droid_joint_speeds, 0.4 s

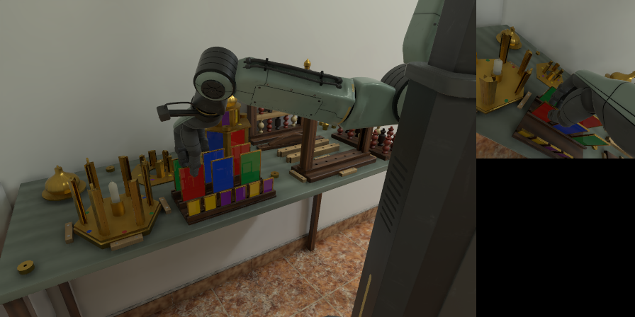R joints -96 1 101 -32 -83 58, 130 473 110, 0 0 -100, 81 58 0, 6, tips 20 44 149, 31 69 150, 9 68 150, -13 48 79. Torso joints 753. Base. Camera -457 284 423, 89 12 -43, 13 -99 -1

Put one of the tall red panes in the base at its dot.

[0.00, 0.00, 0.00, 0.00, 0.00, 0.00, 1.00, 0.000, 0.012, -0.004, 0.000, -0.007, 0.000, -0.002, -0.008, -0.003, 0.000, 0.000, -0.003, 0.000, 0.000, 0.000, 0.000]
